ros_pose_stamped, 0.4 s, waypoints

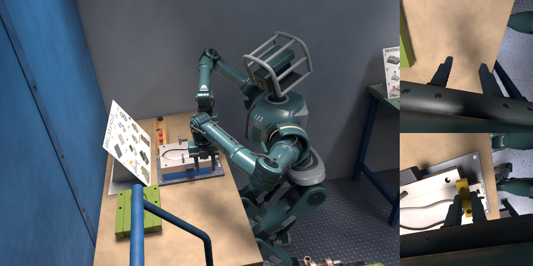R 339 -66 936, 1 -1 -100, -100 -1 -1, 17. L 370 240 1001, -1 1 -100, -100 6 1, 50. Base. Camera 405 1221 1818, -2 -83 -55, -99 8 -8
right_pose: {position: {x: 0.3389, y: -0.0663, z: 0.9362}, orientation: {x: -0.710, y: 0.705, z: -0.004, w: 0.000}}
right_gripper: {position: 0.0171}
left_pose: {position: {x: 0.3696, y: 0.2399, z: 1.0009}, orientation: {x: 0.687, y: -0.727, z: -0.007, w: 0.001}}
left_gripper: {position: 0.0498}
base: {forward: 0.0000, left: 0.0000, turn_left: 0.000}

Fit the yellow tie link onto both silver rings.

right_pose: {position: {x: 0.3123, y: -0.0298, z: 0.9139}, orientation: {x: -0.731, y: 0.682, z: -0.001, w: 0.000}}
right_gripper: {position: 0.0001}
left_pose: {position: {x: 0.3696, y: 0.2400, z: 1.0004}, orientation: {x: 0.687, y: -0.727, z: -0.007, w: 0.001}}
